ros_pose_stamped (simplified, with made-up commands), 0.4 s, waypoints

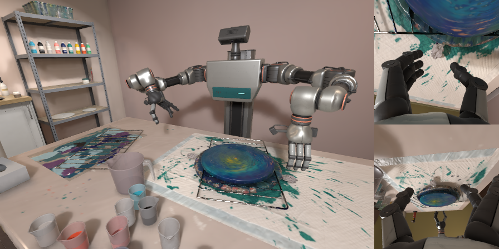R 608 -214 185, 2 42 -91, -100 6 0, 99, tips 0 -59 145, 23 104 128, 0 58 146, -23 104 128. L 644 393 99, 0 0 -100, -98 -22 0, 56, tips 0 38 145, 23 -36 147, 0 -36 147, -23 -36 147. Base. Camera 1341 346 466, -82 -47 -33, -49 87 -4
right_pose: {position: {x: 0.6076, y: -0.2142, z: 0.1853}, orientation: {x: -0.671, y: 0.710, z: 0.148, w: 0.156}}
right_gripper: {position: 0.0989}
right_thumb: {thumb_x: 0.0000, thumb_y: -0.0589, thumb_z: 0.1448}
right_index: {index_x: 0.0230, index_y: 0.1037, index_z: 0.1281}
right_middle: {middle_x: 0.0000, middle_y: 0.0577, middle_z: 0.1464}
right_ring: {ring_x: -0.0230, ring_y: 0.1037, ring_z: 0.1281}
left_pose: {position: {x: 0.6440, y: 0.3926, z: 0.0994}, orientation: {x: 0.781, y: -0.624, z: 0.001, w: 0.001}}
left_gripper: {position: 0.0561}
left_thumb: {thumb_x: 0.0000, thumb_y: 0.0381, thumb_z: 0.1450}
left_index: {index_x: 0.0230, index_y: -0.0357, index_z: 0.1466}
left_middle: {middle_x: 0.0000, middle_y: -0.0357, middle_z: 0.1466}
left_ring: {ring_x: -0.0230, ring_y: -0.0357, ring_z: 0.1466}
base: {forward: 0.0000, left: 0.0000, turn_left: 0.000}

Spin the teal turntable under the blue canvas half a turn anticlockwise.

right_pose: {position: {x: 0.6074, y: -0.2139, z: 0.1853}, orientation: {x: -0.670, y: 0.711, z: 0.149, w: 0.155}}
right_gripper: {position: 0.0991}
right_thumb: {thumb_x: 0.0000, thumb_y: -0.0591, thumb_z: 0.1447}
right_index: {index_x: 0.0230, index_y: 0.1032, index_z: 0.1280}
right_middle: {middle_x: 0.0000, middle_y: 0.0580, middle_z: 0.1465}
right_ring: {ring_x: -0.0230, ring_y: 0.1032, ring_z: 0.1280}
left_pose: {position: {x: 0.6443, y: 0.3926, z: 0.0900}, orientation: {x: 0.781, y: -0.624, z: 0.001, w: 0.001}}
left_gripper: {position: 0.0475}
left_thumb: {thumb_x: 0.0000, thumb_y: 0.0331, thumb_z: 0.1450}
left_index: {index_x: 0.0230, index_y: -0.0307, index_z: 0.1466}
left_middle: {middle_x: 0.0000, middle_y: -0.0307, middle_z: 0.1466}
left_ring: {ring_x: -0.0230, ring_y: -0.0307, ring_z: 0.1466}
base: {forward: 0.0000, left: -0.0001, turn_left: 0.000}
